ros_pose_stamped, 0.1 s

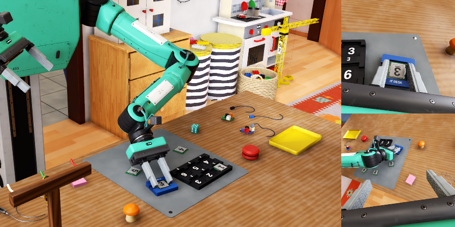R 503 -161 1042, 56 52 -65, 57 -81 -15, 110. L 740 77 763, 82 -8 -57, -10 -99 0, 37. Camera 1625 -634 1495, -70 58 -42, 62 78 5
right_pose: {position: {x: 0.5030, y: -0.1613, z: 1.0421}, orientation: {x: -0.874, y: -0.244, z: -0.375, w: 0.191}}
right_gripper: {position: 0.1100}
left_pose: {position: {x: 0.7400, y: 0.0771, z: 0.7629}, orientation: {x: 0.884, y: -0.045, z: 0.465, w: 0.024}}
left_gripper: {position: 0.0366}

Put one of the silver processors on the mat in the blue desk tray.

right_pose: {position: {x: 0.5030, y: -0.1613, z: 1.0422}, orientation: {x: -0.873, y: -0.244, z: -0.375, w: 0.191}}
left_pose: {position: {x: 0.7407, y: 0.0770, z: 0.7629}, orientation: {x: 0.884, y: -0.045, z: 0.464, w: 0.024}}
left_gripper: {position: 0.0466}
